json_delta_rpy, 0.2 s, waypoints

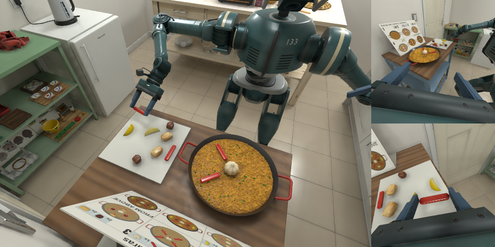R 483 -443 80, 79 -18 -59, -22 -98 0, 74. L 296 321 234, 47 -82 -31, -88 -42 -22, 110. Base. Camera 939 -23 664, -60 -27 -76, -40 92 -1

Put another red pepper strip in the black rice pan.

{"right": {"position": {"x": -0.9, "y": 23.8, "z": 17.5}, "rotation": {"roll": 0.0, "pitch": -0.1, "yaw": 3.1}, "grip": 0.64}, "left": {"position": {"x": -0.1, "y": 0.1, "z": 0.0}}, "base": {"forward": 0.0, "left": -0.2, "turn_left": 0.0}}
